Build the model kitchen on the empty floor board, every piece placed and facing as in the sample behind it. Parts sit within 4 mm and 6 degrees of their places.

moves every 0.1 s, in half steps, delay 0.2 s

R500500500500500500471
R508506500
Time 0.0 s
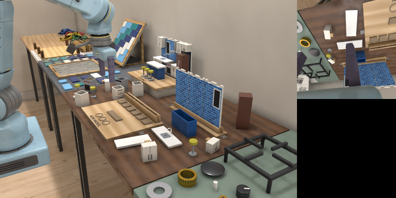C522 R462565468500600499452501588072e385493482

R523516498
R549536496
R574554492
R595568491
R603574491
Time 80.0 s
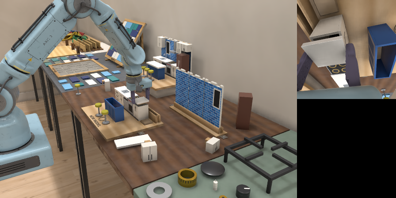C522 R484616527501600500412501452057e444507486

R500510500
hold
hold
R500502500500500500510
hold
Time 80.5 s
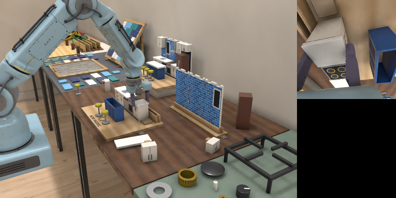C522 R484618527501600499412501452057e444508487

hold
hold
hold
R498498500
R495494497
R497480497
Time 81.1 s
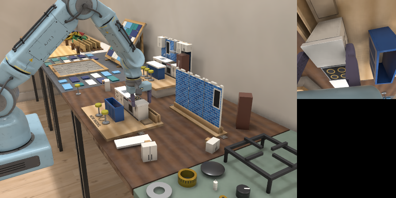C522 R484618527501600499412501452067e445508487

R502462500
R518440509499500498500
R537424518497500495460
R567424529496500491460
R591434539493500486460
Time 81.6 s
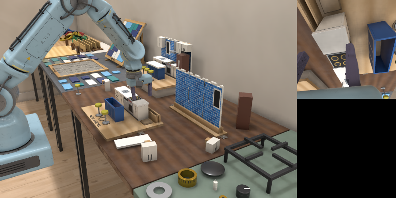C522 R486608527503600499412502452067e441504485

R606442547492500483500
R609442550490500483500
R602446544492502483500
R595450542493502486500
R581456537493500488500
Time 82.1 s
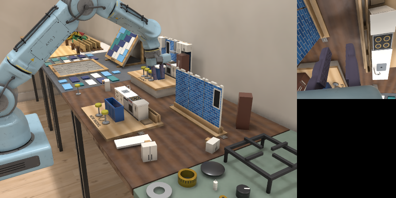C522 R511590538516598492413510452026e444510493

R573462531495500488500
R563470526495502488500
R549482519
R532502512497500495500
R516508502
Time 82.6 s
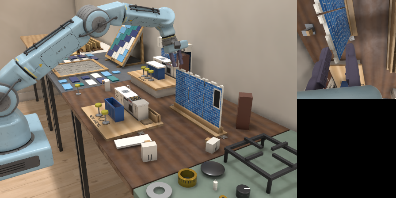C522 R531580547526596486413516453026e451526506

R506504500
R502500500
hold
hold
R503516505500500498500
R510536511
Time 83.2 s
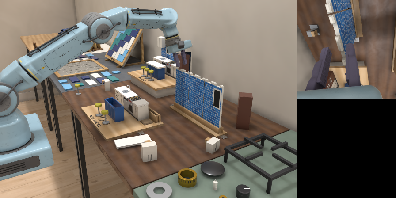C522 R534581548527595485413517453026e454533509

R512550509
R514550501
R513532497500500498500
R510512501
R505500503
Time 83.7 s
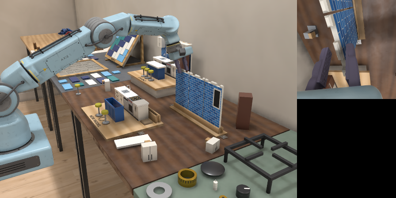C522 R537590549528595485414518453026e456538510

hold
hold
R500500500500500500480
hold
hold
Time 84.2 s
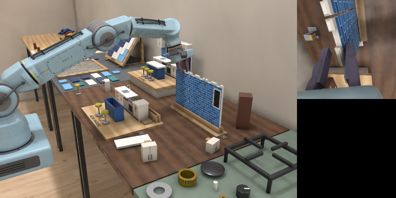C522 R538591549528595485414519453026e456540511

hold
hold
hold
hold
hold
